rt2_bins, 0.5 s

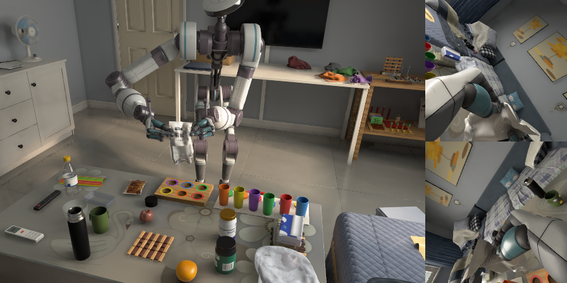R 724 -264 362, 42 90 -11, 87 -44 -23, 0, tips 17 49 153, 26 63 155, 9 56 79. L 722 -163 364, 63 -77 -9, -76 -64 10, 0, tips 21 -49 154, 25 -66 156, 9 -56 79. Camera 2145 -167 967, -91 7 -41, 6 100 3

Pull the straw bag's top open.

0 129 125 128 152 131 140 254 128 128 128 128 128 128 128 128 128 129 131 127 108 136 110 255 128 128 128 128 128 128 128 128 128
